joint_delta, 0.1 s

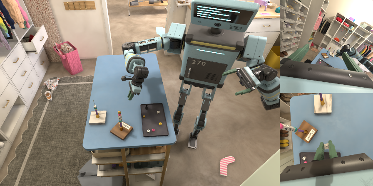R joints 84 65 -67 108 -118 99 94, 478 -429 173, 20 -31 -93, -83 -55 0, 15. L joints 55 33 -11 135 -114 63 26, 445 118 430, 60 -80 -7, -76 -59 27, 110. Torso joints 489. Base. Camera 1242 -81 1046, -67 -24 -71, -34 94 -1

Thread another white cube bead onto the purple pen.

R524492514407495504454495 L500500500500500500499500 B500500500
